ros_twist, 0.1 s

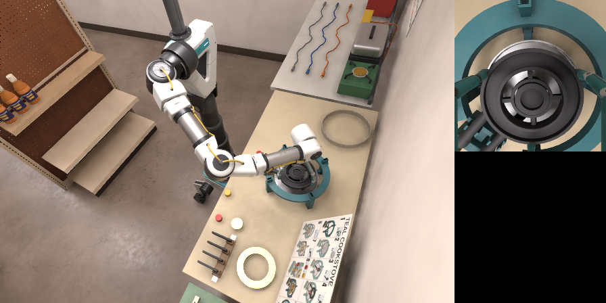R 529 -43 84, -1 0 -100, 28 -96 -1, 163, tips 0 -85 200, 76 46 199, -76 46 199. Base. Camera 725 -667 1222, -41 41 -82, 83 54 -14

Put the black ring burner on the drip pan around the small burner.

twist: {linear: {x: 0.000, y: 0.002, z: -0.020}, angular: {x: 0.00, y: 0.00, z: 0.00}}
gripper: {position: 0.148}
thumb: {thumb_x: 0.000, thumb_y: 0.000, thumb_z: 0.000}
index: {index_x: 0.000, index_y: 0.000, index_z: 0.000}
middle: {middle_x: 0.000, middle_y: 0.000, middle_z: 0.000}
cmd_vel: {linear: {x: 0.000, y: 0.000}, angular: {z: 0.00}}
